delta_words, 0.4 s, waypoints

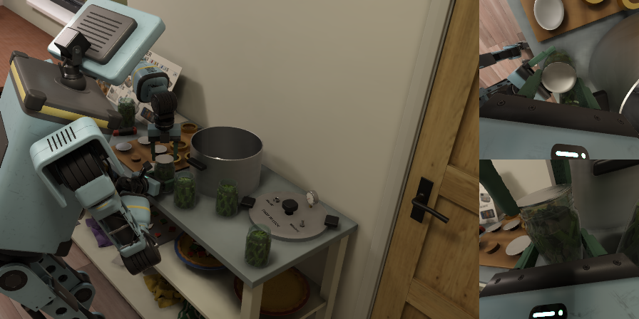R -194 1037 1661, 55 20 81, 82 2 -57, 75. L -197 951 1658, 1 100 0, 99 -1 15, 64. Base. Camera 1082, 4 49 87, 100 -7 0

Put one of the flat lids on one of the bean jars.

R right 0 tipaway 0 close 6 L left 1 down 2 away 1 tipaway 0 open 16 B500500500
